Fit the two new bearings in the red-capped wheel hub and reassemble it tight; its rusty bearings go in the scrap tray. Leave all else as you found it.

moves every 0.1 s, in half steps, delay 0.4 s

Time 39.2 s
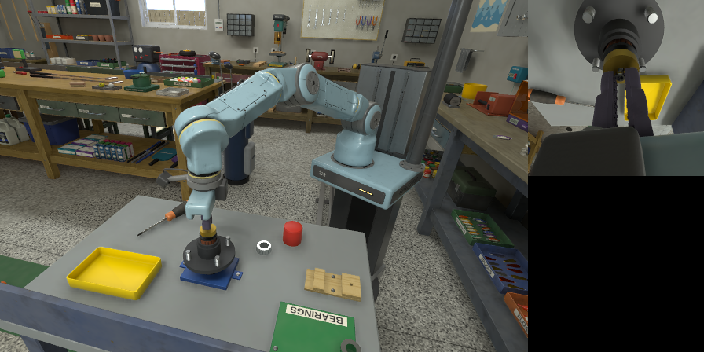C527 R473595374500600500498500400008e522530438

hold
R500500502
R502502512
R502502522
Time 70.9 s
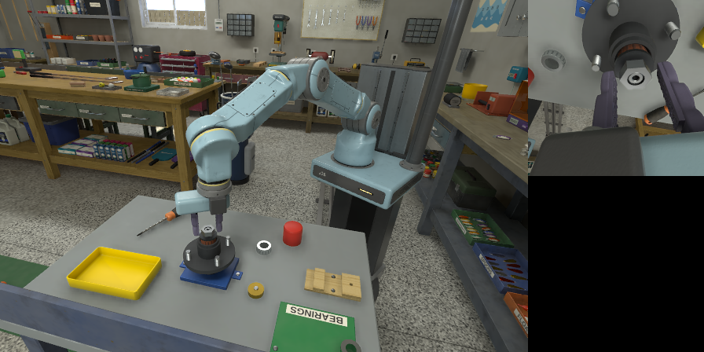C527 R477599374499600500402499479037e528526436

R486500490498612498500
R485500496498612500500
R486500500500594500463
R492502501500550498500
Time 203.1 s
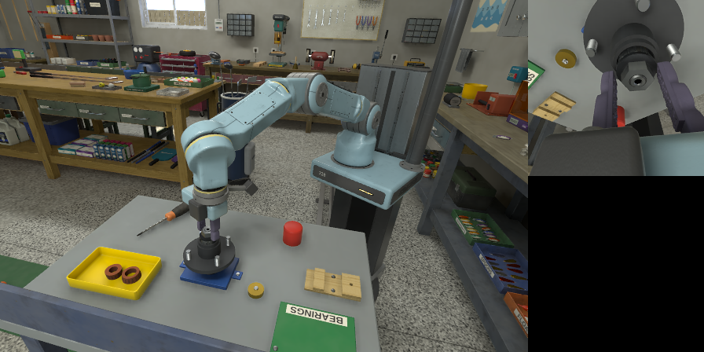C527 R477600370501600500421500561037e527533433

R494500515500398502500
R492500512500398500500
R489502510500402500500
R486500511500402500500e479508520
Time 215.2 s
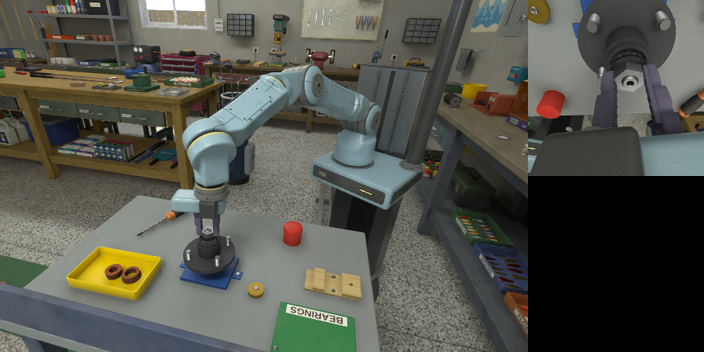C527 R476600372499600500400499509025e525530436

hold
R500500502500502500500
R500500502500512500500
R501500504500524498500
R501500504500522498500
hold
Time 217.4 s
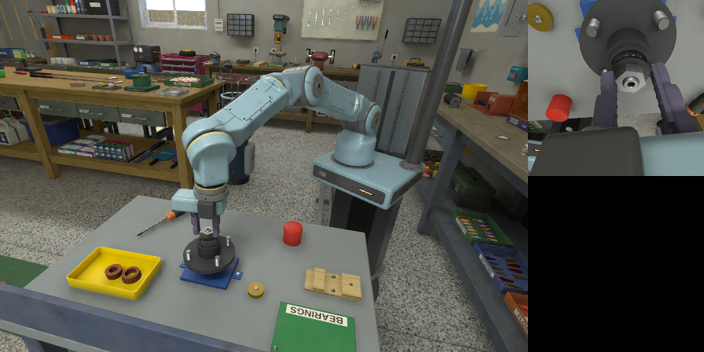C527 R476600372500600499401500514037e525531436

R511494504502506500500
R511482502
R508472499
R521472492500492500500
R544480483500484500510
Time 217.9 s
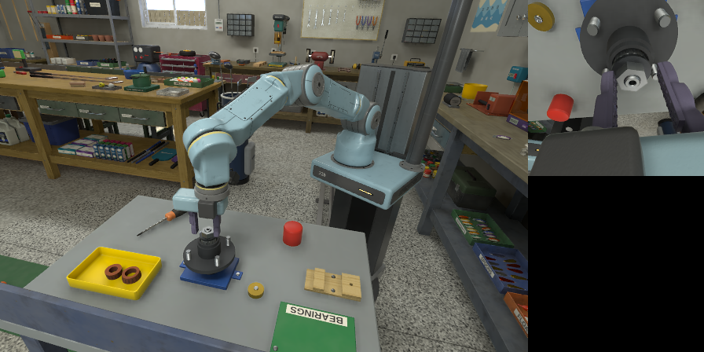C527 R477600372500600500401500516037e525530436

R570504468500474500500
R585532462502468500500
R585556464502468500500
R574570468500468500500
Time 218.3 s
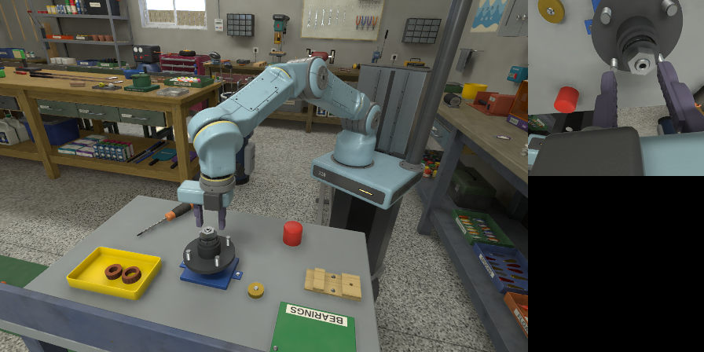C527 R481595371500600500401500513037e527526436

R553580477500468500500
R536586486500472500500
R519566493500480500500
R506540497500488500500
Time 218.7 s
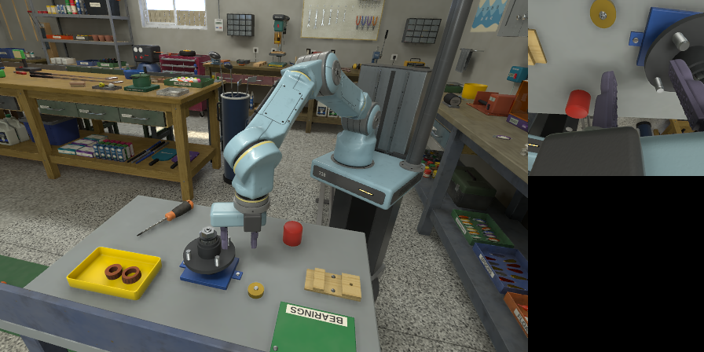C527 R498603364500600501401500490047e534523432

R500518500
R500506500500498500500
hold
hold
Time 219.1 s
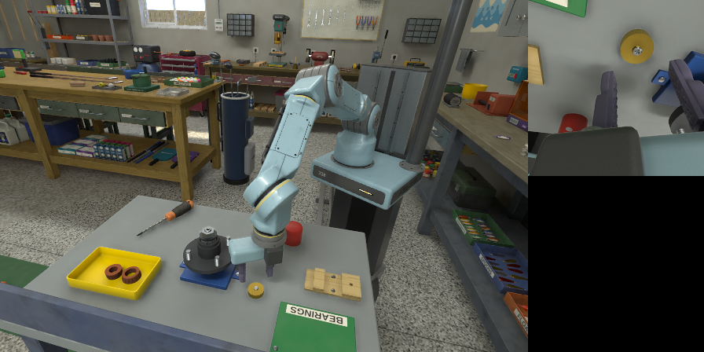C527 R505618361500600501404500471047e535529428

R500508498498498500500
R499518496498494500500
R499530496
R499534496
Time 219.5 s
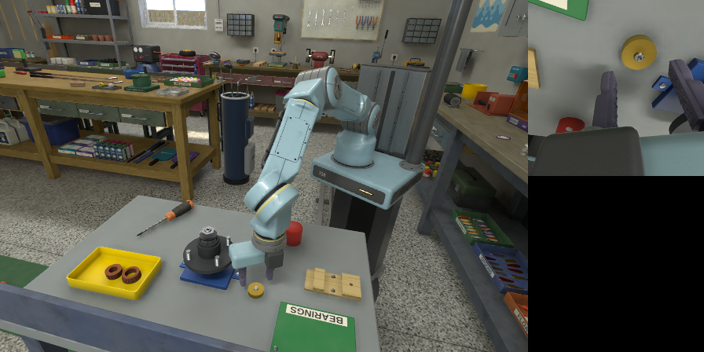C527 R505620361500600501405500470047e534531428

R493526497
R489512498
R492504499
hold
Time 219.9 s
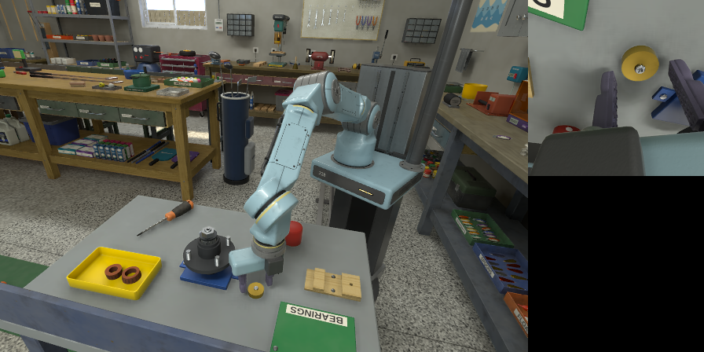C527 R505625360500600500406500467047e534533427

hold
R500500500498500500460
R500500500498500500460
R500500500500500500460
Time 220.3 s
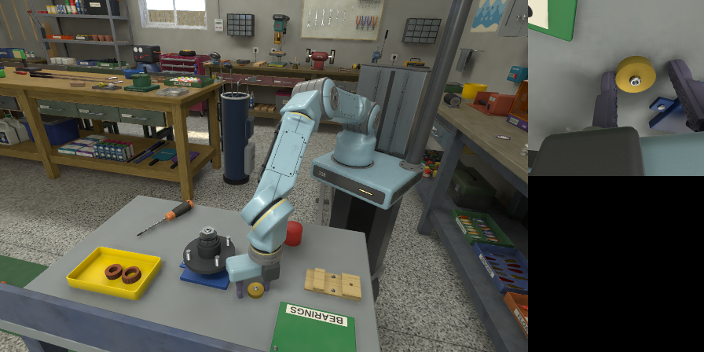C527 R504627360500600500406500467047e533537426

R500500500500500500465
hold
hold
hold
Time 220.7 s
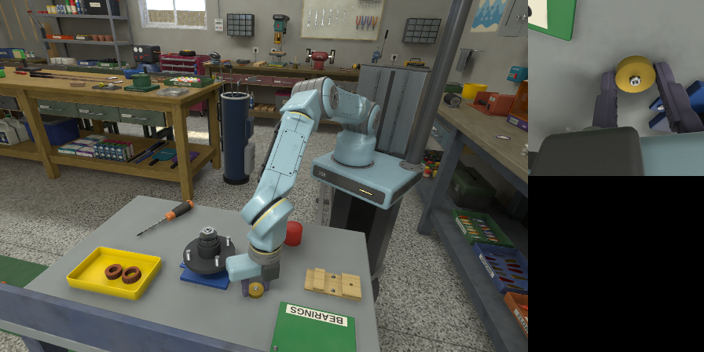C527 R504627360500600499405499467034e533537426

hold
R500482500502492500500
R496460503502482500500
R486430512500460500500
R473410523500440500500
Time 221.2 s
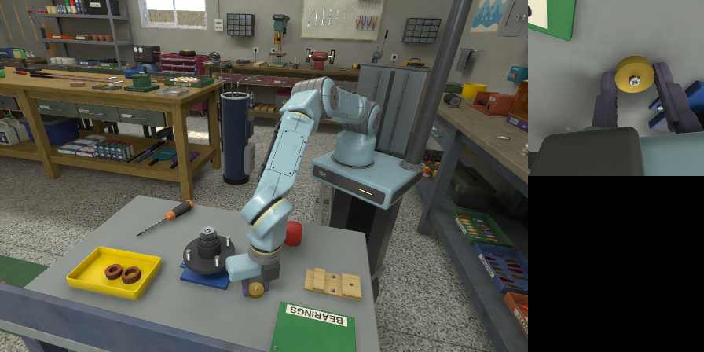C527 R504627360500600499406499467033e533536426

R458404529500430500500
R445414535500426500500
R432426540500428500500
R424436543500432500500
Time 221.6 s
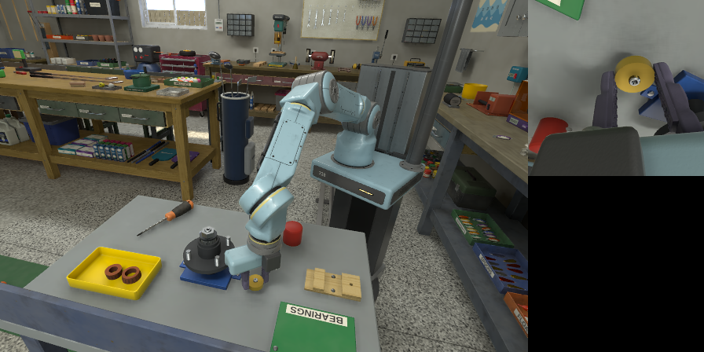C527 R502619361500600500412500452033e532532429

R422456543502436500500
R422472541502438502500
R442494528500454500500
R466510518500470500500
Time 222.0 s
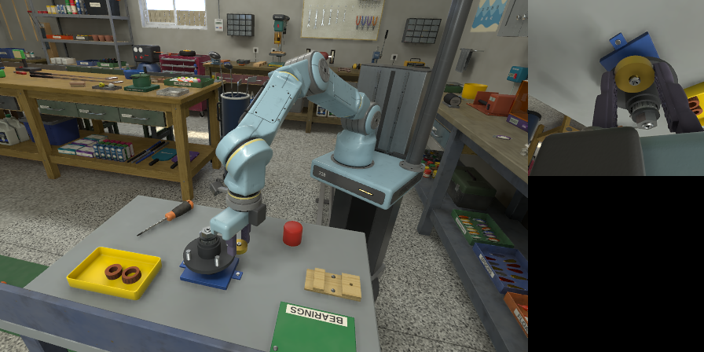C527 R490599368500600499450499414033e527523438

R485512507500484500500
R496504501
R500500500
hold
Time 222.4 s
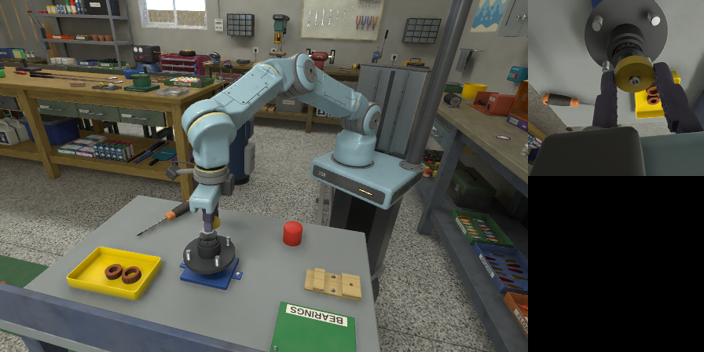C527 R475593376500600499491500400033e520526443

hold
R500508500500500502500
R500518498
R500520498
R500516500
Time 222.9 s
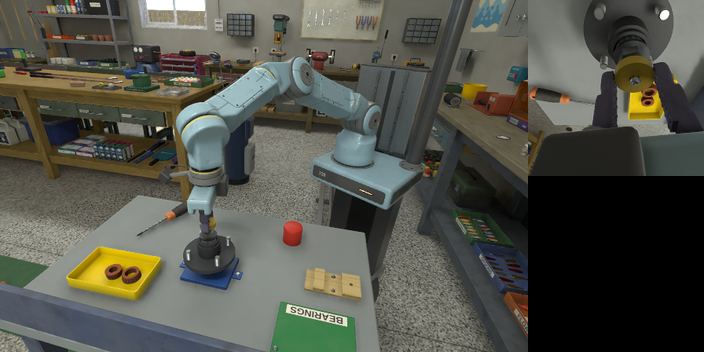C527 R473594377501600500498500400033e519528444

R500510500
R500506500500500500514
hold
hold
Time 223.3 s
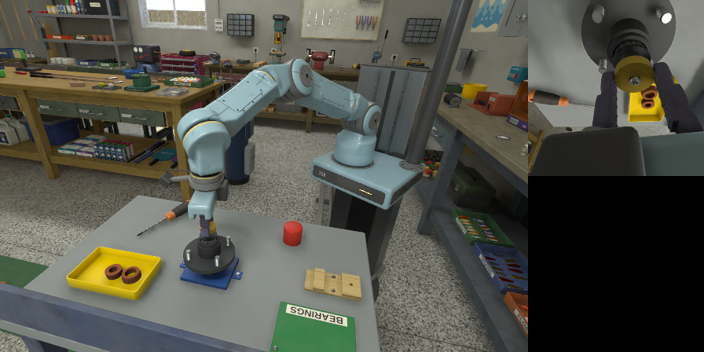C527 R473597377500600500498500400033e519529443

hold
hold
hold
R501488504
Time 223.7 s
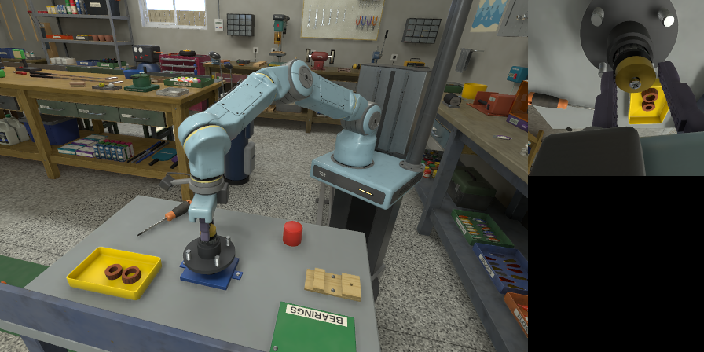C527 R473599377500600500498500400043e519529443

R501478506
R499480494
R499492480500500500470
R500502478
R500504488502500500500
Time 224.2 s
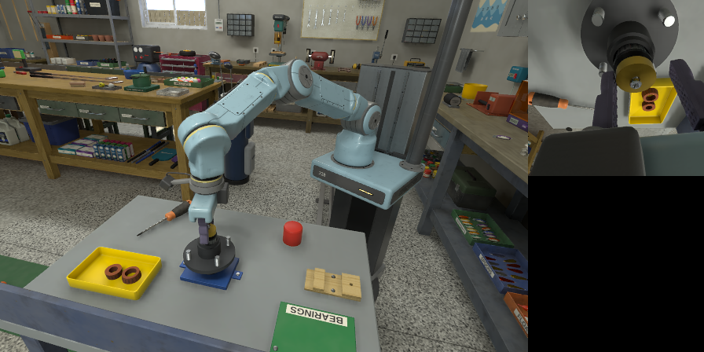C527 R473598377500600500498500400048e519529444

R499502496
hold
hold
hold
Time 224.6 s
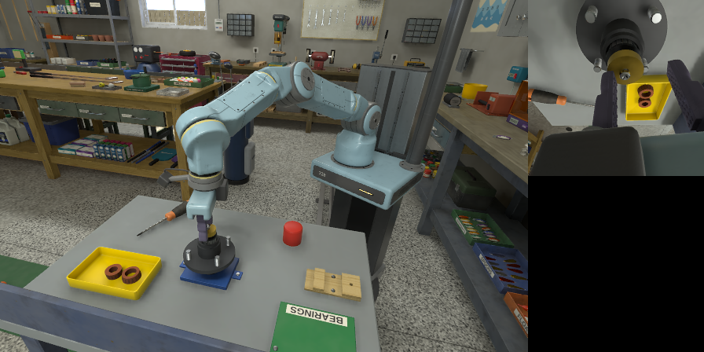C527 R473596375500600500497500400041e520531441

hold
R500500498500500500482
hold
hold
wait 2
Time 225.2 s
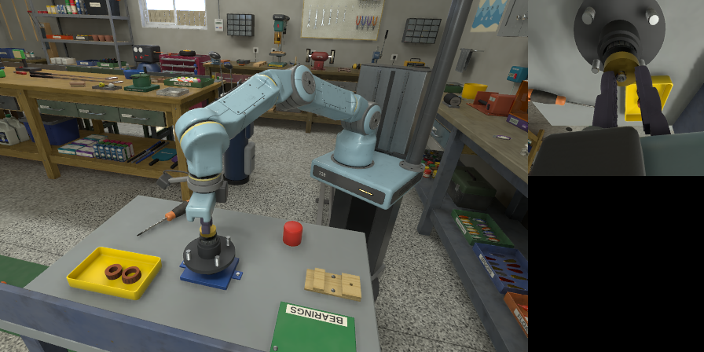C527 R473596374500600501498501400018e520532440

hold
R502500500500522500500
R502500500498562500500
R504500499498590500500
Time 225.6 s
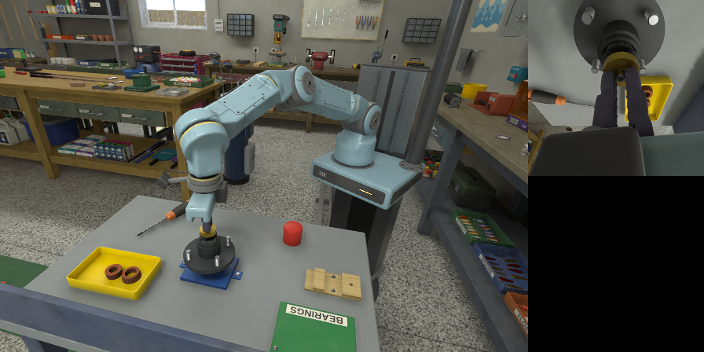C527 R473596374500600501497501400009e520532440

R504500497500596500500
R504500497500596498500
R504500497498600498500e501498496
R503500495500602500500
